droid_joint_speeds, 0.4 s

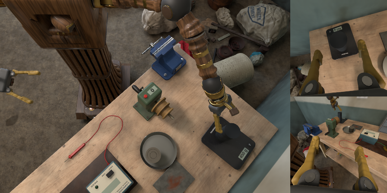R joints 135 41 25 124 59 -32 50, 408 -68 291, 13 94 -30, 93 -22 -28, 100. L joints 134 42 -22 75 123 7 51, 511 711 195, 47 48 -75, 72 -69 1, 100. Torso joints 480. Camera 721 367 1057, -34 0 -94, -1 100 0

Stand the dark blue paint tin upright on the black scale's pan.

[0.00, 0.00, 0.00, 0.00, 0.00, 0.00, 0.00, 0.00, 0.10, -0.05, -0.07, 0.10, -0.02, -0.01, 0.04, 0.00, 0.000]
